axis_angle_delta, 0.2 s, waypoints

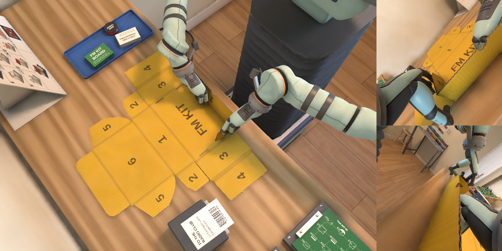R 463 -31 -4, 1 7 -100, 9 99 7, 0, tips 14 33 86, 16 46 88, 5 37 60. L 463 129 47, 4 0 -100, -100 9 -4, 35, tips 13 -7 93, 13 -72 94, 5 -37 62. Base. Camera 816 345 979, -25 -31 -92, -76 65 -1

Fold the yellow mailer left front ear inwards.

right position: 0.0 0.0 -0.8; rotation: -0.80 0.48 -0.36 0.2; gripper: 0.3; thumb: 0.1 -0.5 0.4; index: -0.1 0.5 0.4; middle: 0.0 0.0 0.1
left position: 0.1 -0.4 -0.1; rotation: 0.25 0.97 -0.04 0.6; thumb: 0.0 -0.2 -0.1; index: 0.0 0.1 -0.1; middle: 0.0 0.0 0.1
base: 0.0 0.0 0.0
